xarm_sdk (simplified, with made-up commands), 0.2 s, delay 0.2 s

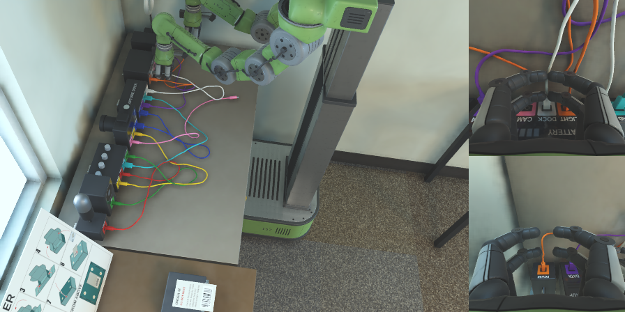R 443 -262 75, 0 0 -100, 0 100 0, 17, tips 18 -17 131, 18 17 130, -18 17 131, -18 -16 131. L 525 -86 24, 3 2 -100, 1 100 2, 0, tips 19 8 130, 18 -7 130, -18 -8 130, -18 9 130. Base. Camera 204 1159 1337, 0 -57 -82, -99 -11 8
right.set_servo_cartesian([443.1, -262.1, 74.9, 179.9, 0.1, 179.9])
right.set_gripper_position(117)
right.move_thumb(18.1, -16.5, 130.5)
right.move_index(18.4, 16.8, 130.3)
right.move_middle(-18.4, 16.6, 130.6)
right.move_ring(-18.4, -16.4, 130.5)
left.set_servo_cartesian([524.8, -85.7, 23.6, 178.9, 1.4, 179.6])
left.set_gripper_position(0)
left.move_thumb(18.6, 7.6, 130.3)
left.move_index(18.4, -6.9, 130.3)
left.move_middle(-18.4, -7.8, 130.2)
left.move_ring(-18.4, 8.7, 130.3)
base.move(0.0, 0.0, 0.0)

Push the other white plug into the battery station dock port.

right.set_servo_cartesian([444.1, -262.2, 74.3, 179.9, 0.1, 179.9])
right.set_gripper_position(120)
right.move_index(18.4, 17.2, 130.3)
right.move_middle(-18.4, 15.7, 130.6)
right.move_ring(-18.4, -17.2, 130.0)
left.set_servo_cartesian([525.1, -86.0, 29.3, 178.9, 1.6, 179.6])
left.set_gripper_position(126)
left.move_thumb(18.6, 17.6, 130.6)
left.move_index(18.4, -17.1, 130.6)
left.move_middle(-18.4, -18.3, 130.5)
left.move_ring(-18.4, 18.4, 130.6)
base.move(0.5, 0.0, 0.0)
